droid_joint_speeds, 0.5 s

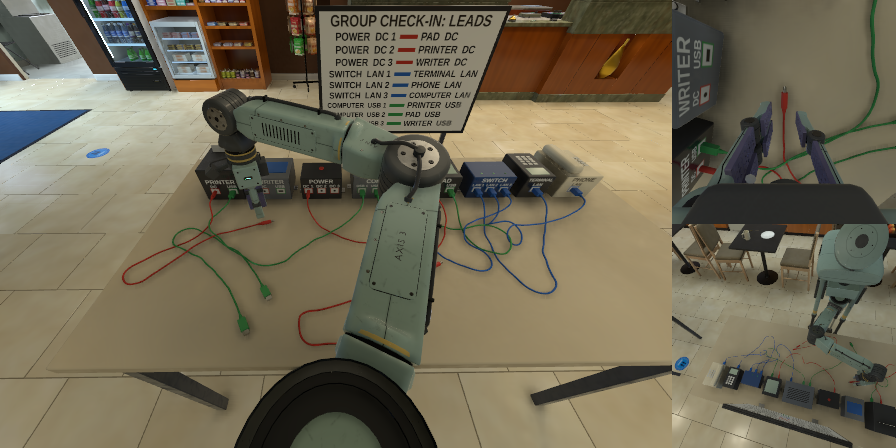R joints 25 105 -85 94 105 -94 139, 715 206 867, 0 0 -100, -94 -34 -1, 31. Torso joints 564. Base. Head 0 46. Camera 237 0 1295, 70 0 -72, 0 -100 0

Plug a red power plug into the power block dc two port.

[0.00, -0.11, -0.10, 0.08, -0.12, 0.10, 0.11, 0.75, 0.000, 0.000, 0.000, 0.000, 0.00, 0.00]
